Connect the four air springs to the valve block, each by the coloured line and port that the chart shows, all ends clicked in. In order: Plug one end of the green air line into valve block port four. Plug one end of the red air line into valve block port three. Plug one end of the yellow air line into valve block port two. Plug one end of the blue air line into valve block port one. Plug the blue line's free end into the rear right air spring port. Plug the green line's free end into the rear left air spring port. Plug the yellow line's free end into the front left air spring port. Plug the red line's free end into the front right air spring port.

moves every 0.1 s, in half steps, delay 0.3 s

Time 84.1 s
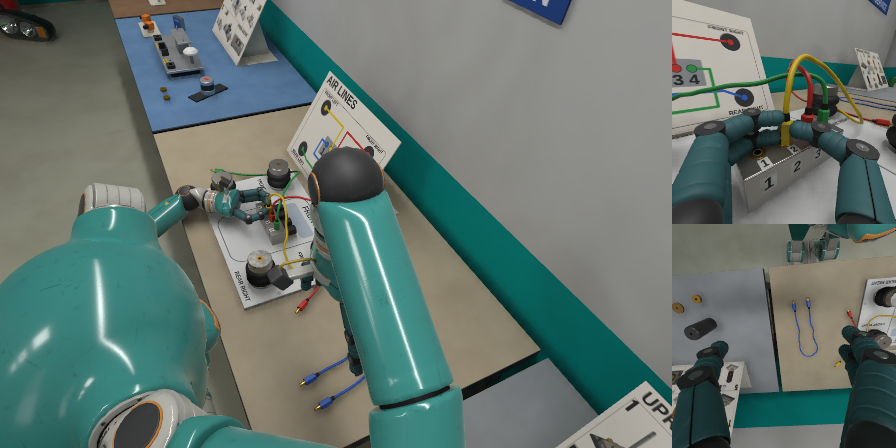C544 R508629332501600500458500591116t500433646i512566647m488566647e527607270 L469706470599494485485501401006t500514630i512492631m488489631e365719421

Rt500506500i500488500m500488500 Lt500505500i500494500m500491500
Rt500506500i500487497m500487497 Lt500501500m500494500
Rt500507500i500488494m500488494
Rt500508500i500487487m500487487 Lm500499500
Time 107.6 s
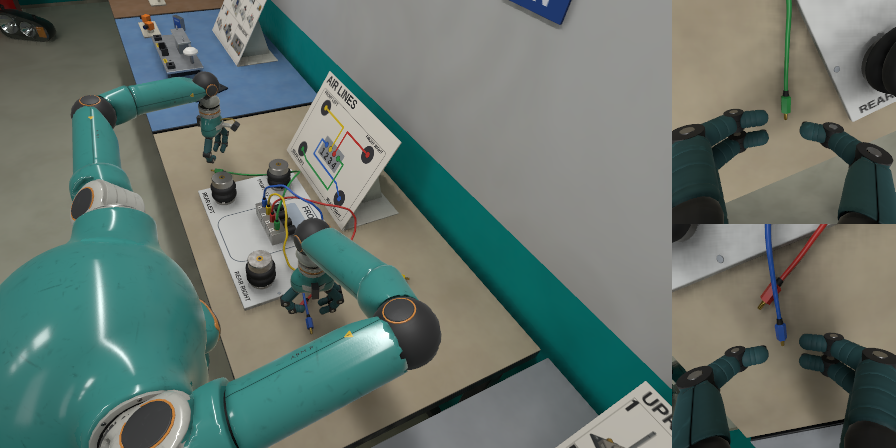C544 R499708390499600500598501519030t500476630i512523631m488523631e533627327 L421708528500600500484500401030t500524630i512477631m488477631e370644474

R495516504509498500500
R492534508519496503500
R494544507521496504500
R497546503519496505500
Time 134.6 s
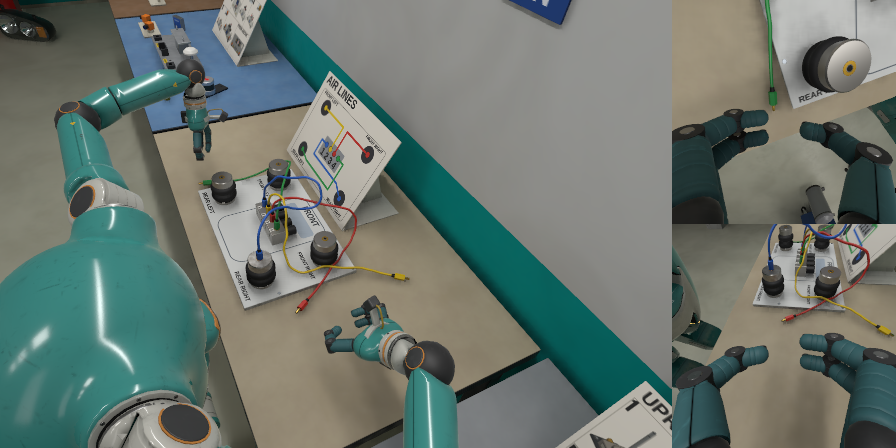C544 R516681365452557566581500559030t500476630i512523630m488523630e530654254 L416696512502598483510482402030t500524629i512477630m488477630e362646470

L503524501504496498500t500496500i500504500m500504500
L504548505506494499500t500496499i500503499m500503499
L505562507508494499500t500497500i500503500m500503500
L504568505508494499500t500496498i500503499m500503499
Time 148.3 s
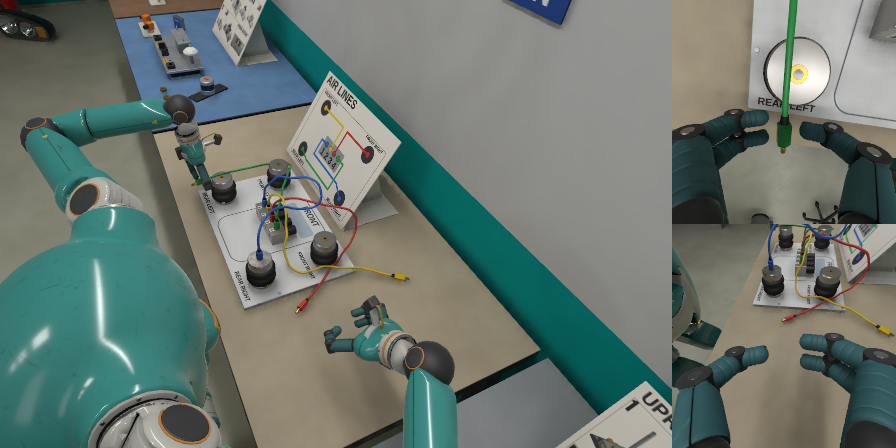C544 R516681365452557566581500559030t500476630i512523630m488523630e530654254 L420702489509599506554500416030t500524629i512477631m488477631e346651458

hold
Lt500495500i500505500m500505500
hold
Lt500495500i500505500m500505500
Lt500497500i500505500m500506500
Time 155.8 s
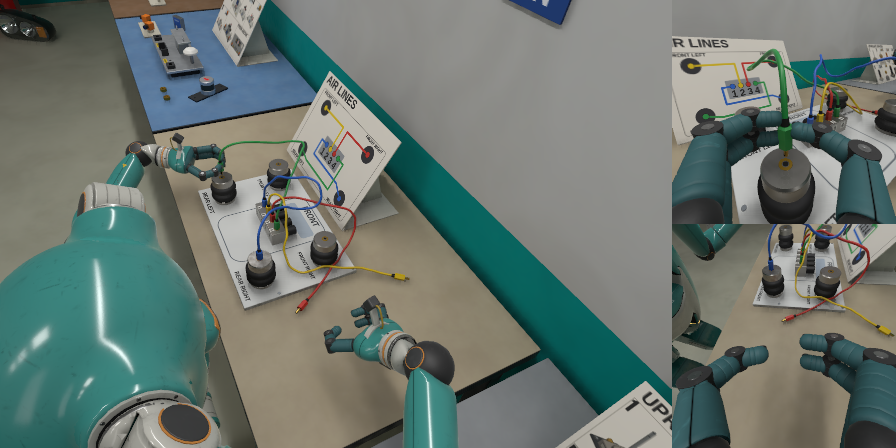C544 R516681365452557566581500559030t500476630i512523630m488523630e530654254 L435690494600501492492508401006t500514628i512491630m488490630e359712429

L500510500
L500514500
L500516500
L500512500
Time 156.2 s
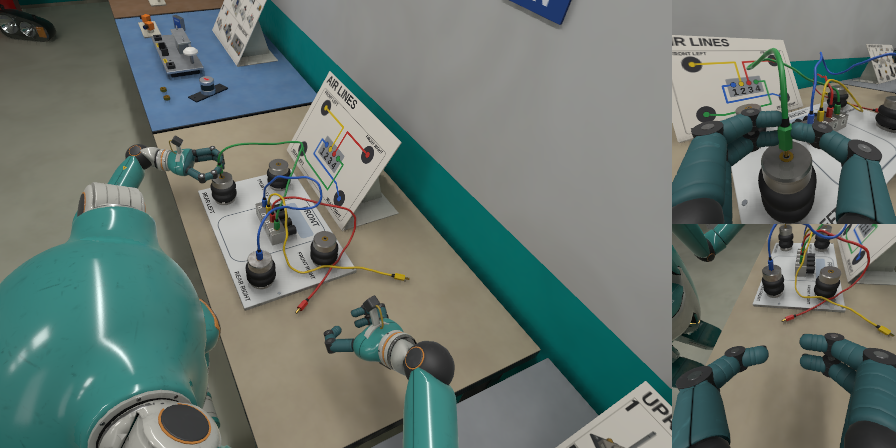C544 R516681365452557566581500559030t500476630i512523630m488523630e530654254 L434692494600501493493508401006t500514628i512491630m488490630e360713429

hold
hold
L500510500
L500514500
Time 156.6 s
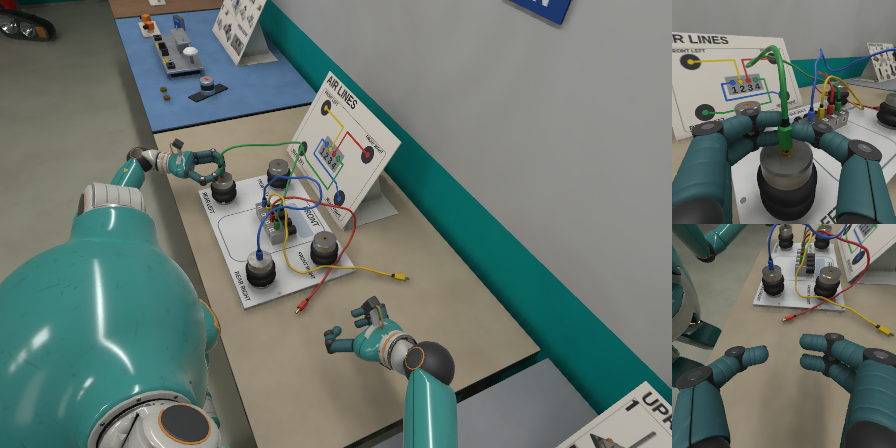C544 R516681365452557566581500559030t500476630i512523630m488523630e530654254 L435693494600501493493509401006t500514628i512491630m488490631e360713428

L500514500
L498516501
hold
hold
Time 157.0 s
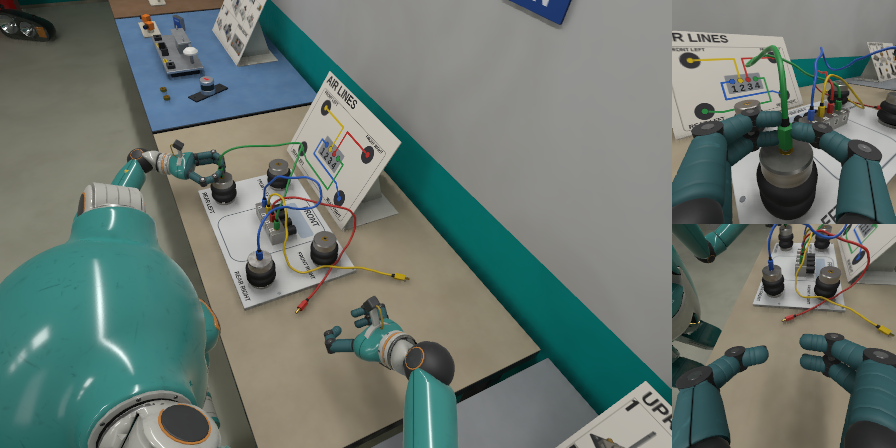C544 R516681365452557566581500559030t500476630i512523630m488523630e530654254 L435694494600501493493509401006t500514628i512491630m488490631e361714428

hold
L500516500
L500520500
L500520500
hold
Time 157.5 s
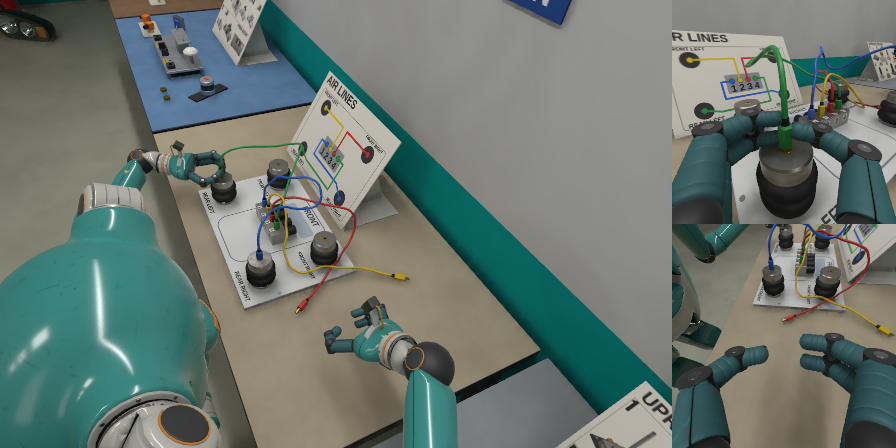C544 R516681365452557566581500559030t500476630i512523630m488523630e530654254 L435695494600501493493509401006t500514628i512491630m488490631e361714428

L498516501
hold
hold
hold
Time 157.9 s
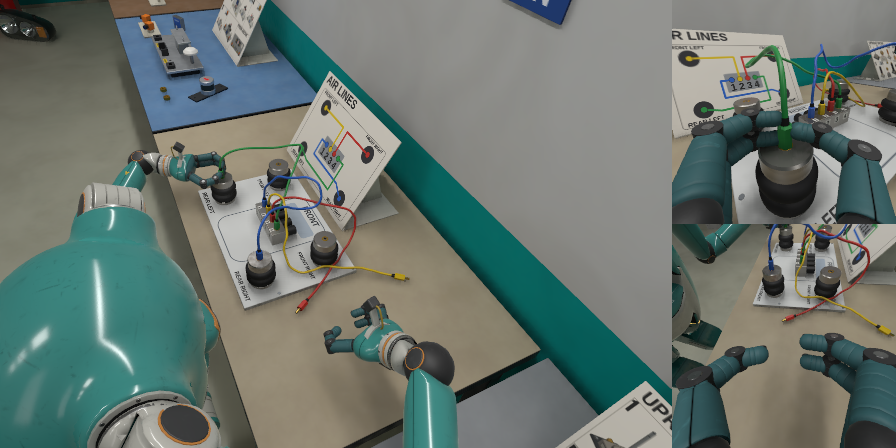C544 R516681365452557566581500559030t500476630i512523630m488523630e530654254 L435696494600501493493509401006t500514628i512491630m488490631e361714428

L500506500
L500500500
L500498500500500500500
hold
hold
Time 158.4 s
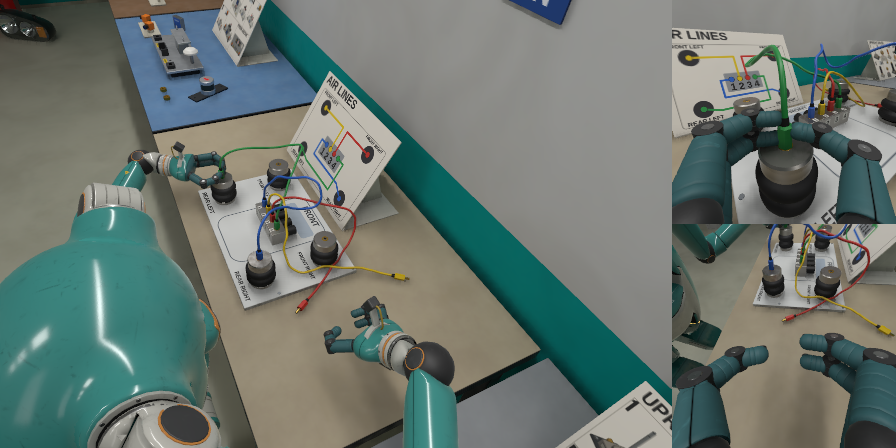C544 R516681365452557566581500559030t500476630i512523630m488523630e530654254 L435696494600501493492508401006t500514628i512491630m488490631e361714428

Lt500486492i500511493m500513493
Lt500495497i500501497m500503497
Lt500506501i500490499m500491499
Lt500511503i500487500m500487500
Lt500512503i500486501m500487500
Lt500507501i500492501m500492501
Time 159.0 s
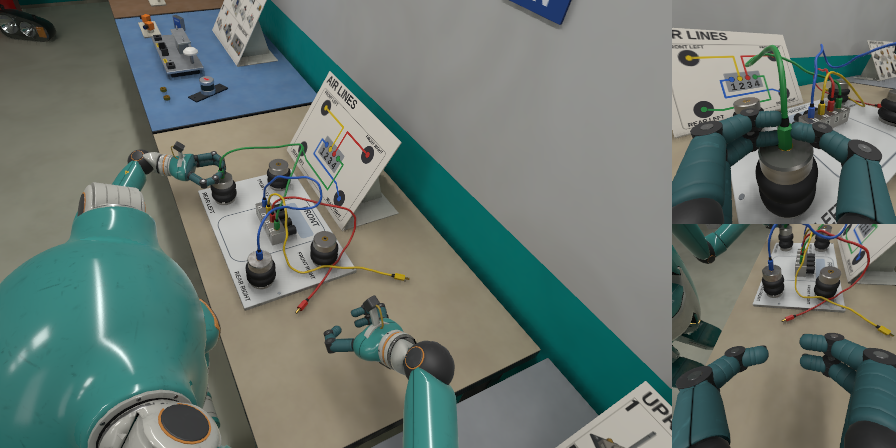C544 R516681365452557566581500559030t500476630i512523630m488523630e530654254 L435696494600501493493509401009t500515628i512488630m488488630e361714428

Lt500502499i500497500m500497500
Lt500499499
Lm500501500
hold
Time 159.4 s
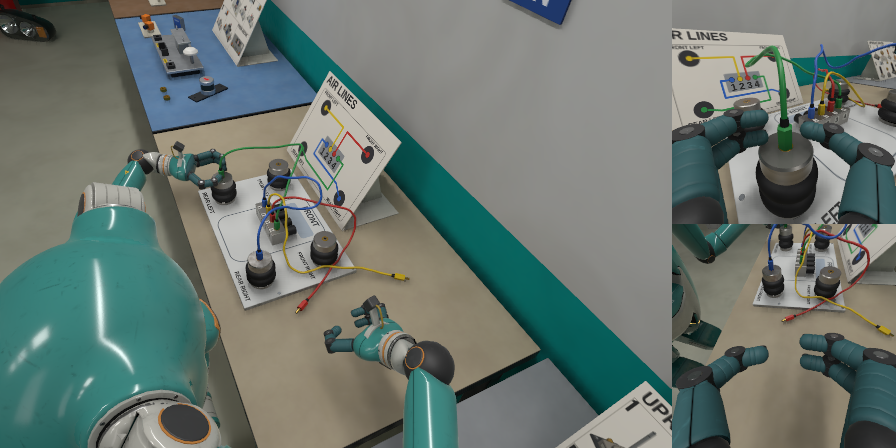C544 R516681365452557566581500559030t500476630i512523630m488523630e530654254 L435695494600501493493509401031t500525630i512477630m488476631e361714428

L494498501501500502500
L481494502501500506500
L469488503500500511500
L458484503500500515500
L449480503501500517500
L441478504502500519500
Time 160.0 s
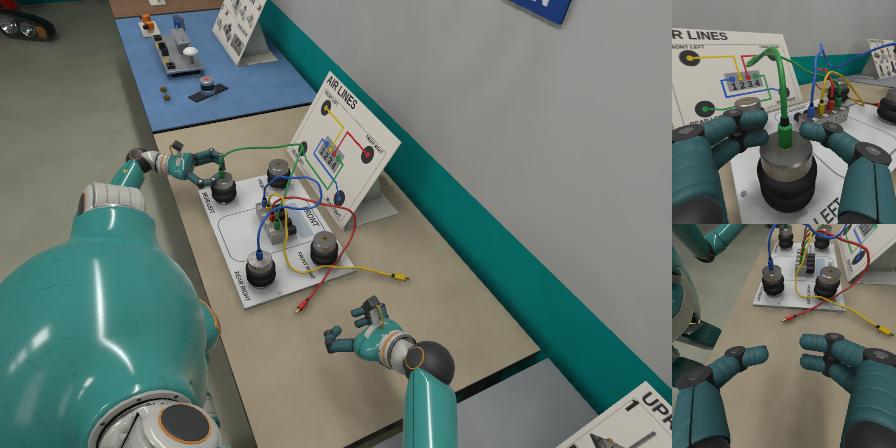C544 R516681365452557566581500559030t500476630i512523630m488523630e530654254 L432695494600504493492509401030t500524630i512477630m488477630e358711428

L437476506503500521500
L439476505501500522500
L446464506501500522500
L454442509502500519500
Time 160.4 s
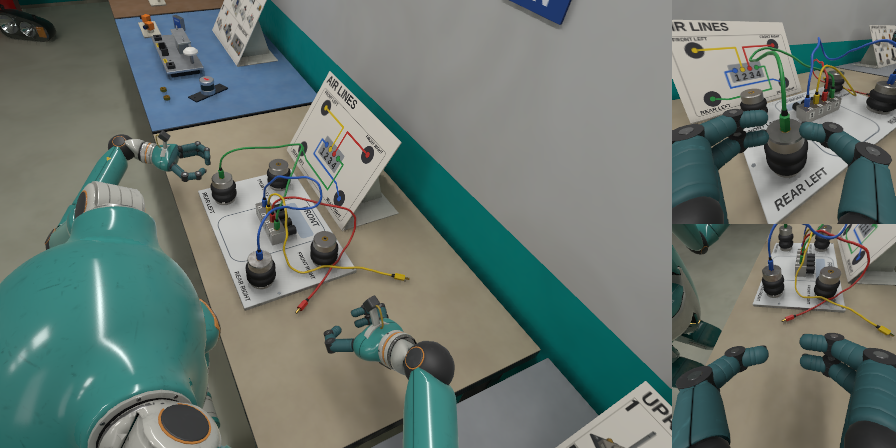C544 R516681365452557566581500559030t500476630i512523630m488523630e530654254 L420690495598517493491509401030t500524630i512477630m488477630e348702430

L474428516494502516500
L500422524479504511500
L530428533463506505500
L555438537450508500500
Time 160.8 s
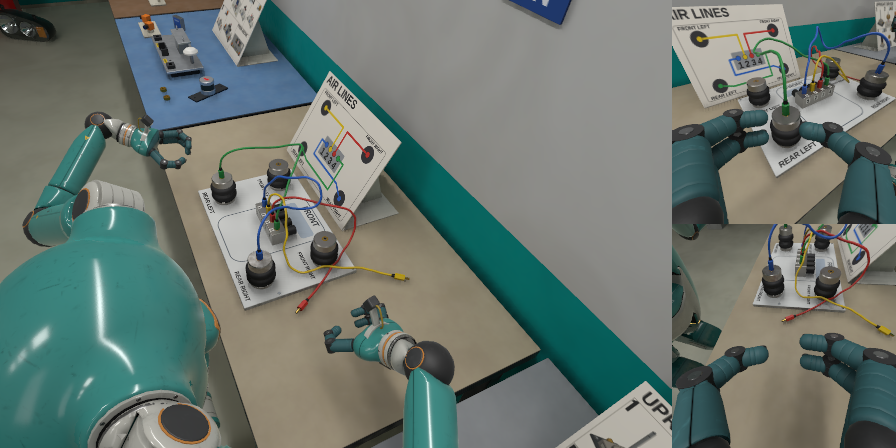C544 R516681365452557566581500559030t500476630i512523630m488523630e530654254 L409681497595532493490508401030t500524630i512477630m488477630e341689434

L572448534443510499500
L579454531441514500500
L586456526443518499500
L590460521448520501500
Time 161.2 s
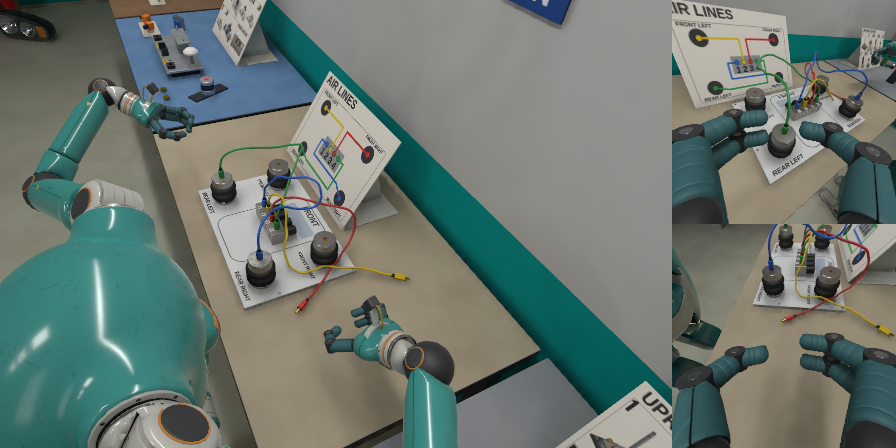C544 R516681365452557566581500559030t500476630i512523630m488523630e530654254 L417666503592531478484477404030t500524630i512477630m488477630e346675452

L593464514455520502500
L598466505462522504500
L601468497468522507500
L601470491472522515500
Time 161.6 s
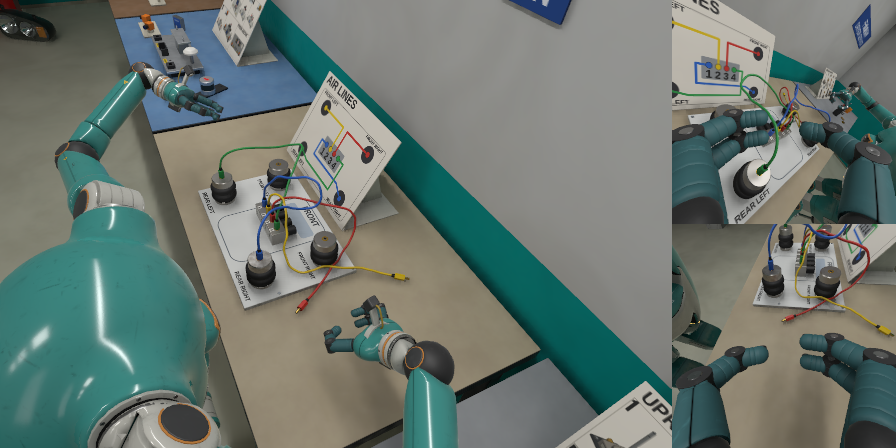C544 R516681365452557566581500559030t500476630i512523630m488523630e530654254 L435656508587517454472441424030t500524630i512477630m488477630e362666469

L595476482474520525500
L589480478475514533500
L579484476478510538500
L570488476479506542500
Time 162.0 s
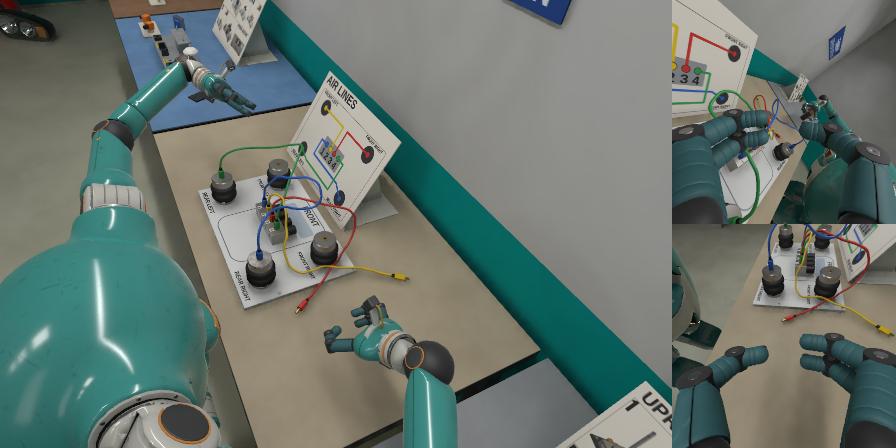C544 R516681365452557566581500559030t500476630i512523630m488523630e530654254 L457649506576511436466423446030t500524630i512477630m488477630e382657479

L564492476481502546500
L564494472482498549500
L567494468487496554500
L569498463490492557500
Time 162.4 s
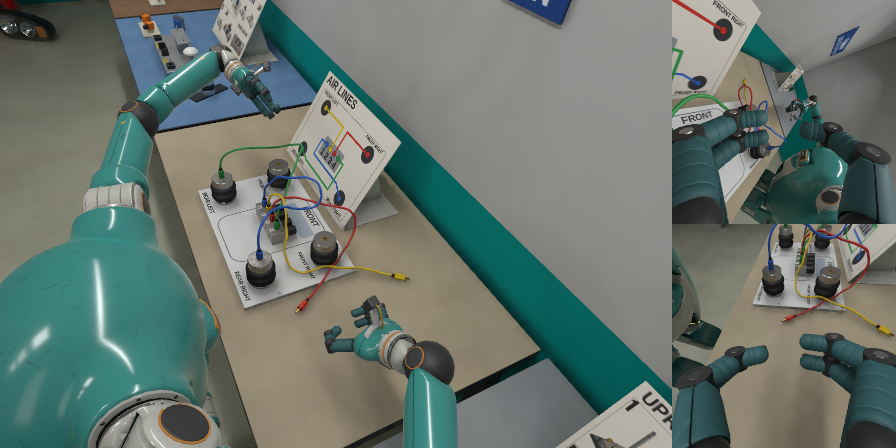C544 R516681365452557566581500559030t500476630i512523630m488523630e530654254 L473646501567520428488408463030t500524630i512477630m488477630e395649482

L568502461493488558500
L565508458497484558500
L562510457499480557500
L559512456503476556500
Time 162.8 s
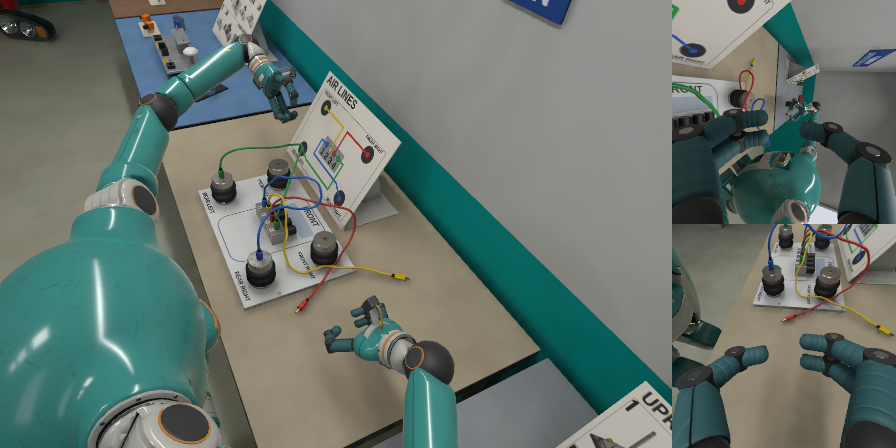C544 R516681365452557566581500559030t500476630i512523630m488523630e530654254 L487646493557539427527408473030t500524630i512477630m488477630e407645483

L558514457506474554500
L557518455507472551500
L555520456508468549500
L552520455512466547500
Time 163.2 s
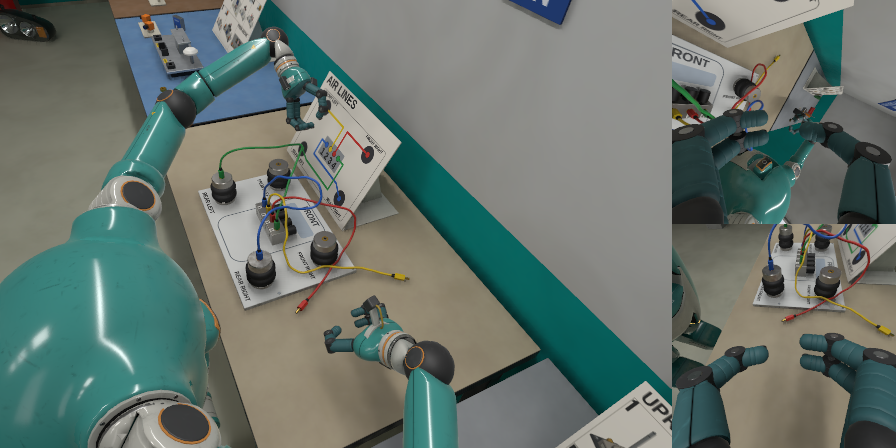C544 R516681365452557566581500559030t500476630i512523630m488523630e530654254 L501649484545561435567428480030t500524630i512477630m488477630e418641483

L552522453516464546500
L552524453517462543500
L550526454517460538500
L549528452520456535500
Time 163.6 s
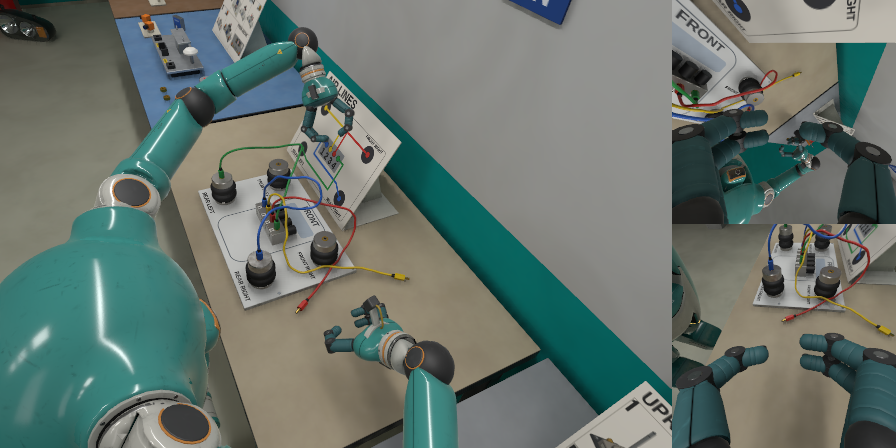C544 R516681365452557566581500559030t500476630i512523630m488523630e530654254 L512654475533580450591459494030t500524630i512477630m488477630e431638481

L549530448522454534500
L552534444520452531500
L554538444519450529500
L554540444519448524500
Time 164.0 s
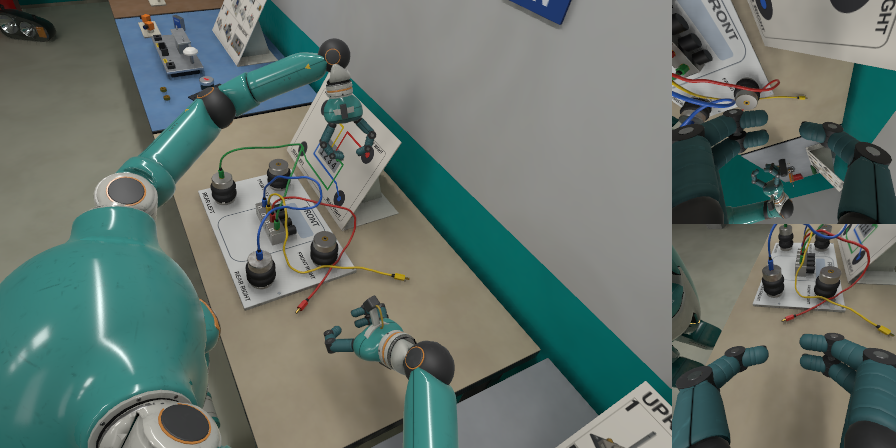C544 R516681365452557566581500559030t500476630i512523630m488523630e530654254 L523660465520593470597486520030t500524630i512477630m488477630e445636475

L554544439518446521500
L554550439516444517500
L553554437515442513500
L553560437510442507500
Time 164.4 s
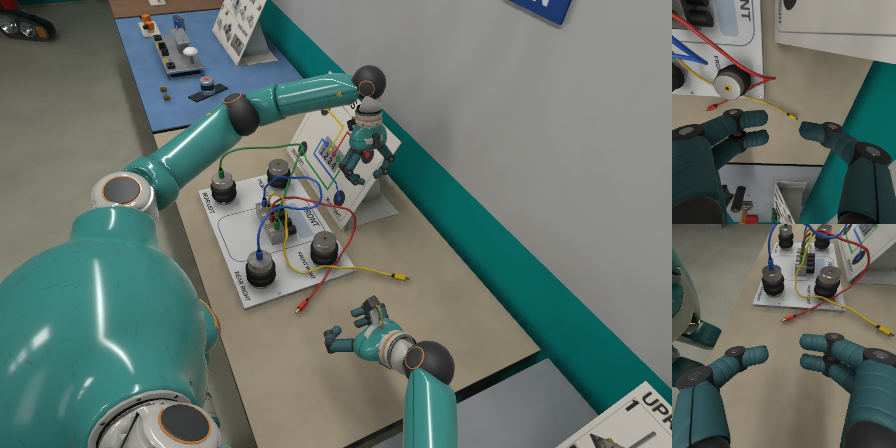C544 R516681365452557566581500559030t500476630i512523630m488523630e530654254 L534669453507599489584500554030t500524630i512477630m488477630e461635465

L550566441505442502500
L544574446503446501500
L541582449500452500500
L532584460499462498500
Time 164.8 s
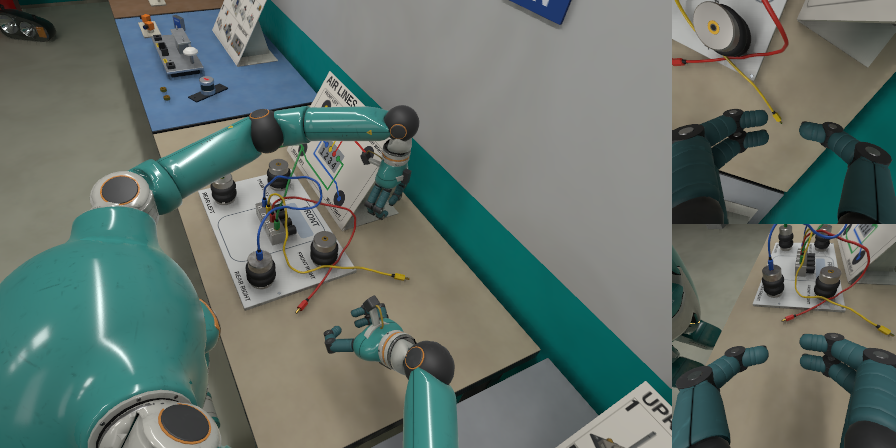C544 R516681365452557566581500559030t500476630i512523630m488523630e530654254 L545681440500600499554501584030t500524630i512477630m488477630e474639453

L524578470499474498500
L514568483500486500500
L507556490
L501534497
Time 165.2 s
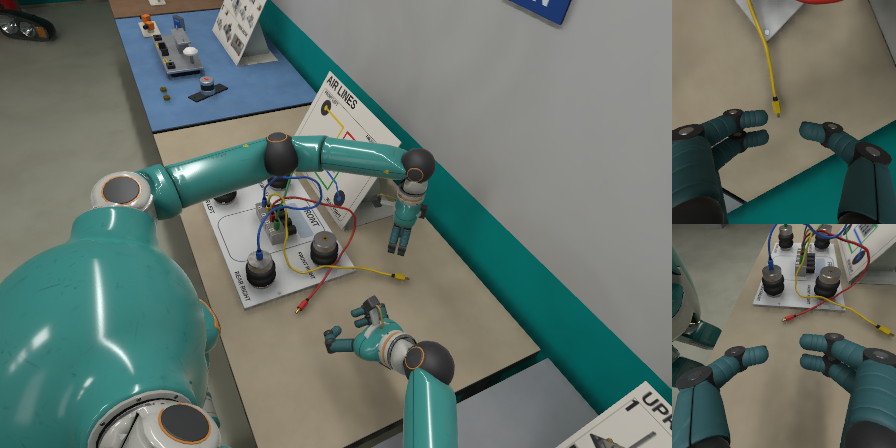C544 R516681365452557566581500559030t500476630i512523630m488523630e530654254 L553698430500600500524500597030t500524630i512477630m488477630e481648445

L500512500499500498500
L500500500
hold
hold
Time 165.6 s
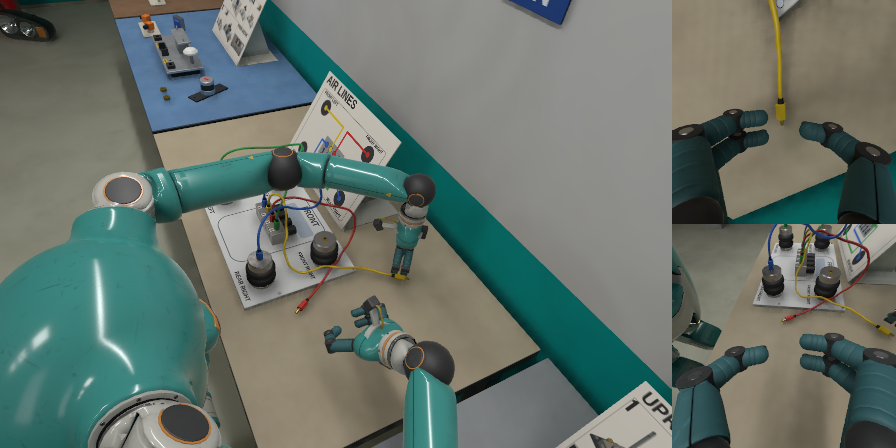C544 R516681365452557566581500559030t500476630i512523630m488523630e530654254 L555708428499600500520500598030t500524630i512477630m488477630e481652443

L500500500
L499508498501498502500
L498522496503494507500
L498538495503490512500
L499546494502490514500
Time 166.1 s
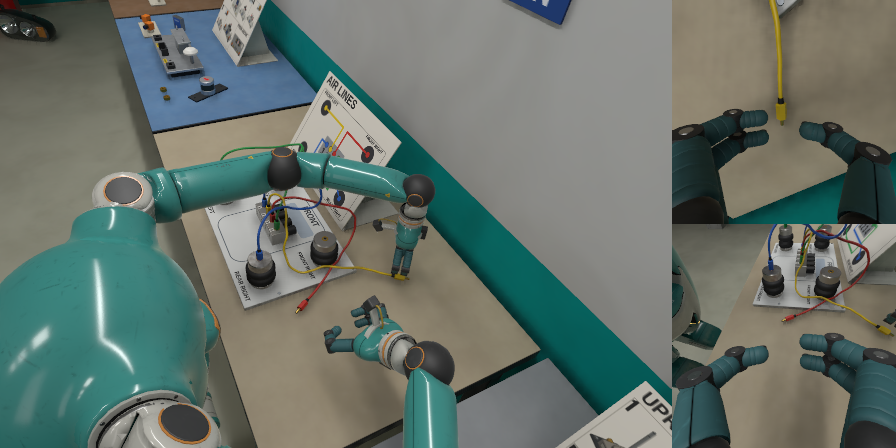C544 R516681365452557566581500559030t500476630i512523630m488523630e530654254 L555709428500600500519500598030t500524630i512477630m488477630e481652443

L498546496502492510500
L499536498502496504500
L500528500501498502500
L500520500
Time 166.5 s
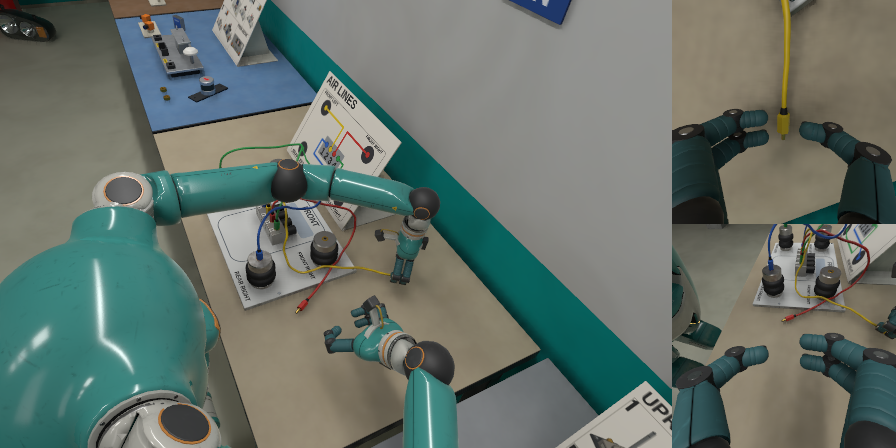C544 R516681365452557566581500559030t500476630i512523630m488523630e530654254 L554718427491600501513500599030t500524630i512477630m488477630e485656435

L500512500
hold
hold
hold
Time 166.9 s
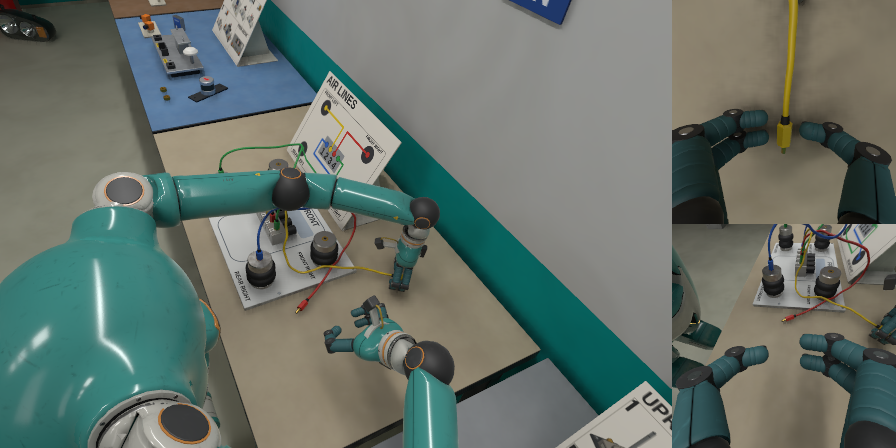C544 R516681365452557566581500559030t500476630i512523630m488523630e530654254 L554722427490599501512500599030t500524630i512477630m488477630e486658433

Lt500495499i500504500m500505500
hold
Lt500496500i500504500m500505500
Lt500498500i500504500m500505500
Lt500498500i500504500m500505500
Lt500497500i500504500m500505500
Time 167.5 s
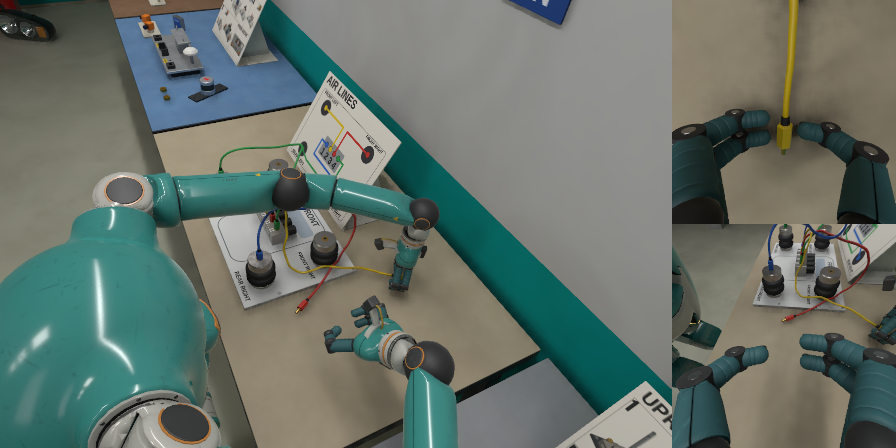C544 R516681365452557566581500559030t500476630i512523630m488523630e530654254 L554722427490599501512500599023t500520629i512480630m488481631e486658433

Lt500497500i500504500m500505500
Lt500496500i500504500m500505500
Lt500496500i500504500m500505500
Lt500501500i500504501m500499500
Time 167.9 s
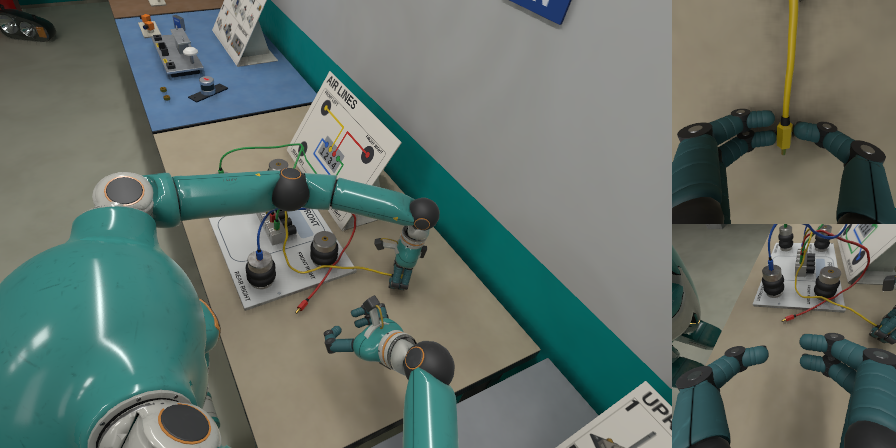C544 R516681365452557566581500559030t500476630i512523630m488523630e530654254 L554722427490599501512500599015t500518629i512484630m488486631e486658433

Li500504500m500499499
Li500505500m500499499
Li500505500
Lt500498500i500499500
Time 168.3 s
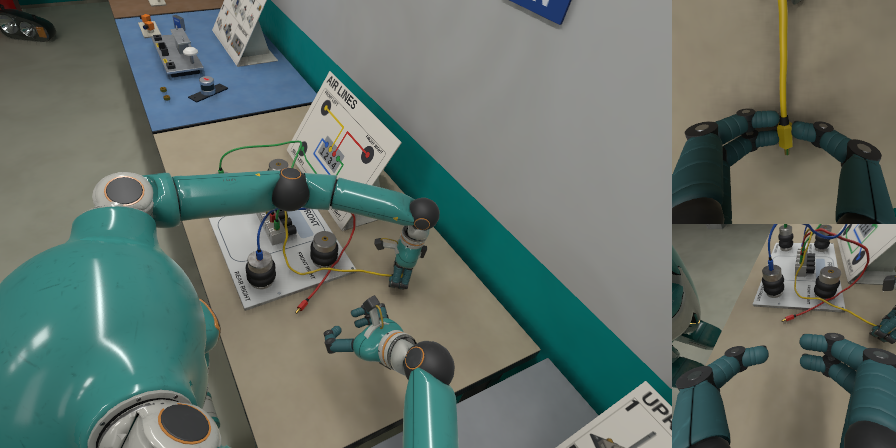C544 R516681365452557566581500559030t500476630i512523630m488523630e530654254 L554722427490599501512500599011t500516630i512488631m488488631e486658433

L500498500t500492497i500503498m500504498
L500494500t500488494i500506495m500508496
L500486500t500491495i500507496m500507497
L500476500t500490494i500509495m500509496
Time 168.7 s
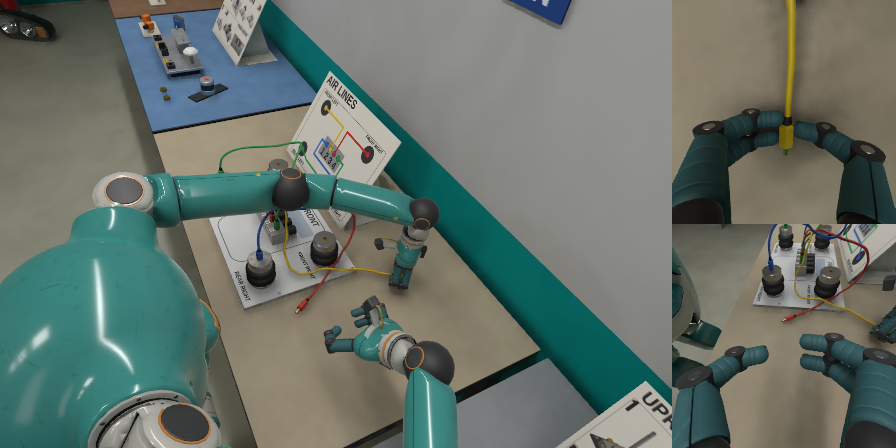C544 R516681365452557566581500559030t500476630i512523630m488523630e530654254 L554722427490599501512500599011t500517630i512491631m488488630e486658433

L500470500t500489493i500510495m500510495
L501468502t500488493
L501474502i500510495m500510495
L500486500t500487493m500511495
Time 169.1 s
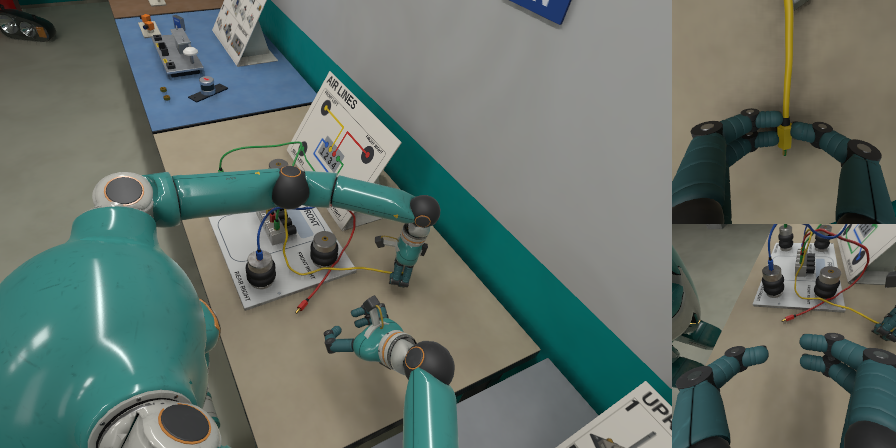C544 R516681365452557566581500559030t500476630i512523630m488523630e530654254 L554719427490599501512500599007t500514629i512491630m488489630e486656434

Lt500487492i500511494
hold
Lt500486492i500512494m500512494
L500498500t500486491i500512493
